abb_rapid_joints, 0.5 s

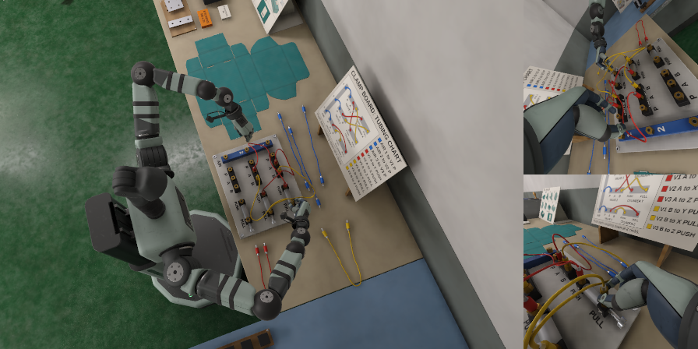R joints 107 44 51 100 6 -14 -28, 520 -61 881, -29 66 -69, 93 36 -5, 3, tips 12 29 105, 14 51 106, 5 37 55, -9 35 49. L joints 160 59 28 120 37 -33 -86, 421 228 987, -1 0 -100, -45 89 0, 13, tips 12 -22 104, 13 -57 106, 6 -37 62, -8 -34 55. Torso joints 658. Base. Camera 317 -449 2408, 8 33 -94, 94 -33 -4
T_ROB_R: MoveAbsJ [107.3,43.6,51.1,100.4,6.3,-14.0,-28.0], vmax, fine, tool0;
T_ROB_R: g_MoveTo 2.5;
T_ROB_R: Set_thumb [12.0,29.0,105.2];
T_ROB_R: Set_index [13.7,50.8,106.3];
T_ROB_R: Set_middle [5.4,37.5,55.0];
T_ROB_R: Set_ring [-8.9,35.4,48.9];
T_ROB_L: MoveAbsJ [160.2,59.1,28.4,119.6,36.9,-32.5,-85.8], vmax, fine, tool0;
T_ROB_L: g_MoveTo 12.5;
T_ROB_L: Set_thumb [12.2,-21.9,104.5];
T_ROB_L: Set_index [12.8,-57.3,105.6];
T_ROB_L: Set_middle [5.5,-36.7,62.3];
T_ROB_L: Set_ring [-8.1,-33.6,55.5];
Set_torso [657.7];
Set_base [0.0,0.0,0.0];

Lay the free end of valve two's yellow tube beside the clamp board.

T_ROB_R: MoveAbsJ [104.9,39.0,50.0,89.8,3.7,-29.8,-34.4], vmax, fine, tool0;
T_ROB_R: g_MoveTo 0.0;
T_ROB_R: Set_thumb [14.8,47.3,98.0];
T_ROB_R: Set_index [16.4,31.5,98.3];
T_ROB_R: Set_middle [5.4,37.5,52.9];
T_ROB_R: Set_ring [-8.9,35.8,48.2];
T_ROB_L: MoveAbsJ [160.1,59.0,28.4,119.4,36.9,-32.5,-85.8], vmax, fine, tool0;
T_ROB_L: g_MoveTo 12.6;
T_ROB_L: Set_thumb [12.1,-21.8,104.4];
T_ROB_L: Set_index [12.6,-57.8,105.5];
T_ROB_L: Set_middle [5.5,-36.7,62.4];
T_ROB_L: Set_ring [-8.2,-33.5,54.8];
Set_base [0.2,0.0,0.0];
